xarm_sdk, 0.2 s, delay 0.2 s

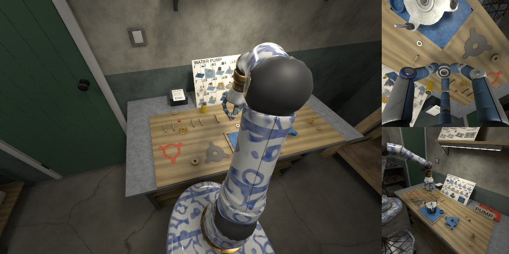R 456 -188 194, 2 0 -100, -14 99 -1, 26, tips 0 -23 146, 16 9 146, -18 10 146. Base. Camera 14 131 705, 62 -17 -77, -26 -97 0
arm.set_servo_cartesian([455.7, -188.4, 193.7, -179.7, 0.9, -172.1])
arm.set_gripper_position(153)
arm.move_thumb(0.0, -22.9, 146.2)
arm.move_index(16.5, 9.3, 146.4)
arm.move_middle(-17.9, 10.1, 146.0)
base.move(0.0, 0.0, 0.0)

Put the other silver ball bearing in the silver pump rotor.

arm.set_servo_cartesian([404.5, -270.8, 204.2, -179.3, 0.3, -177.8])
arm.set_gripper_position(64)
arm.move_thumb(0.0, -6.8, 139.1)
arm.move_index(-2.7, -3.0, 134.6)
arm.move_middle(1.5, -0.8, 135.4)
base.move(-0.2, 0.2, 0.0)
